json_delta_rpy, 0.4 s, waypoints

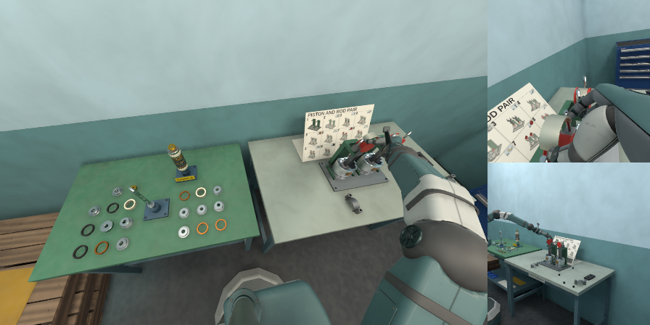R 614 621 308, 0 77 -64, 100 1 1, 33, tips 16 15 125, 15 80 125, 6 45 63. Base. Head 79 55. Camera -46 244 841, 11 56 -82, 98 -19 0

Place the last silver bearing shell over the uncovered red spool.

{"arm": {"position": {"x": -2.2, "y": -1.3, "z": -21.0}, "rotation": {"roll": -0.5, "pitch": 1.3, "yaw": -0.5}, "grip": 0.19, "thumb": {"thumb_x": 1.5, "thumb_y": 11.7, "thumb_z": -1.2}, "index": {"index_x": 0.7, "index_y": -10.6, "index_z": -1.1}, "middle": {"middle_x": 0.0, "middle_y": 0.1, "middle_z": 0.0}}, "base": {"forward": -0.1, "left": 0.0, "turn_left": 0.0}}
